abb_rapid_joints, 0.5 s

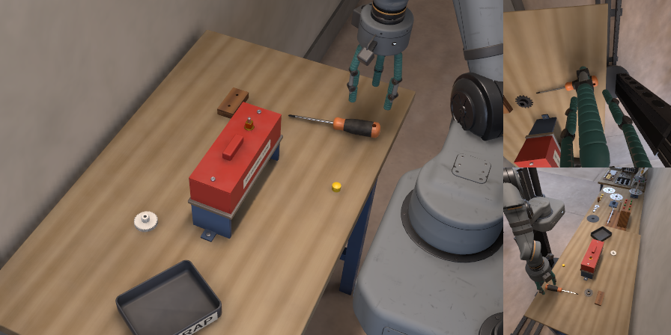R joints 90 -45 33 118 -8 33 -2, 293 -395 97, 1 0 -100, -80 -60 -1, 70. Torso joints 801. Base. Camera 70 694 1059, 28 -61 -74, -91 -42 0
MoveAbsJ [90.4,-44.6,33.2,117.5,-7.8,33.4,-2.0], vmax, fine, tool0;
g_MoveTo 69.9;
Set_torso [800.5];
Set_base [0.0,0.0,0.0];

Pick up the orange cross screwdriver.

MoveAbsJ [90.2,-44.6,35.4,117.9,-7.9,30.6,-0.3], vmax, fine, tool0;
